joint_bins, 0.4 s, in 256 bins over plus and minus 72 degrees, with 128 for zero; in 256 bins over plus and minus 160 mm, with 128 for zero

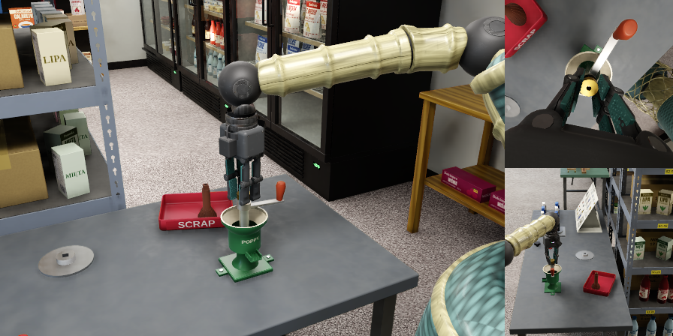R joints 130 30 63 101 -56 -81 -36, 696 -52 190, -1 0 -100, -99 -11 1, 24. Torso joints 441. Camera -78 490 664, 74 -54 -41, -59 -80 -1

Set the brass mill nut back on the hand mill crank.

138 122 114 127 139 137 205 0 128
